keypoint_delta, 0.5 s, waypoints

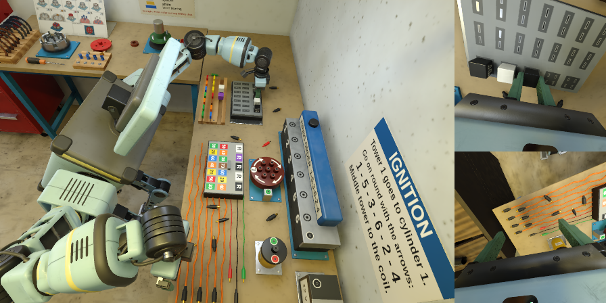R -82 644 137, 0 100 0, 17 0 99, 110. L 205 849 973, 2 100 0, 3 0 100, 27. Base. Camera 912, 5 81 58, 100 -6 0

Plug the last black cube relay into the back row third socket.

R503500501499500500499500500 L502503501495500473496500526 B500500500
